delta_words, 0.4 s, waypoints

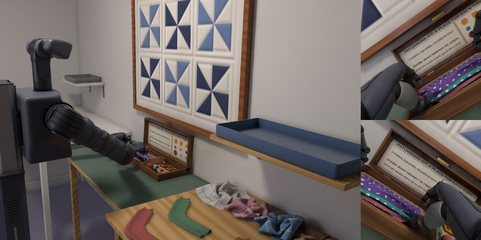R -202 648 1865, 42 78 46, 61 -62 49, 12, tips 15 27 125, 15 66 125, 6 44 74, -10 41 65, -22 40 59. L -310 645 2018, 59 78 20, -69 62 -38, 13, tips 15 -27 124, 15 -66 125, 6 -43 74, -10 -40 66, -21 -39 60. Base. Camera 705, 0 23 97, 100 -1 0

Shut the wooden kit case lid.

R up 1 open 1i500500500m500500500r500500501l501499501 L up 2 open 1t500500500i500500500m500500500r500500500l500500499 B500500500
